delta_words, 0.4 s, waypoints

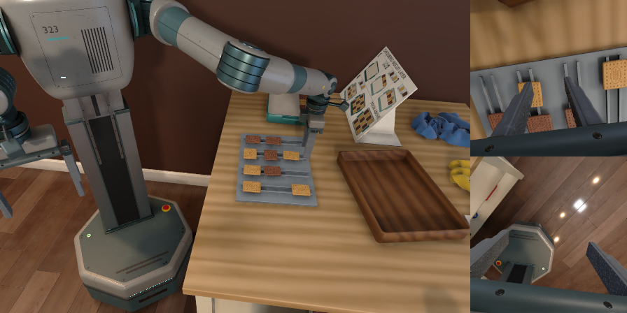R -390 510 451, 0 100 0, -88 0 -47, 128. L 276 680 865, 0 100 3, -8 3 -100, 51. Base. Camera 774, 2 64 77, 100 -3 0

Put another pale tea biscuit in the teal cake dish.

R left 1 tipaway 0 L left 28 down 18 near 124 tipnear 1 ccw 1 B500500500
